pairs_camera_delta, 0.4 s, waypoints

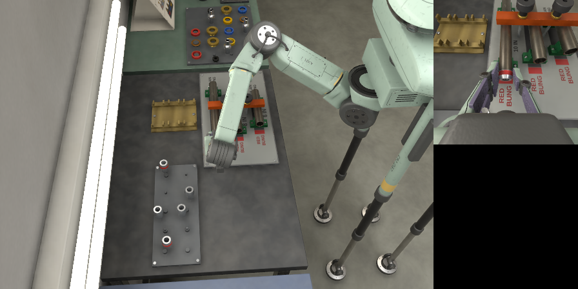R 1 -20 1409, -4 -18 98, 100 -6 3, 28. Base. Camera 1165, -1 -60 -80

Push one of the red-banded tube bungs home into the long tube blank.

position x=+0 y=-7 z=+5 rotation rx=+0.4 ry=-0.2 rz=+0.2 grip=-28 | base forward=+0 left=+0 turn_left=+0.0
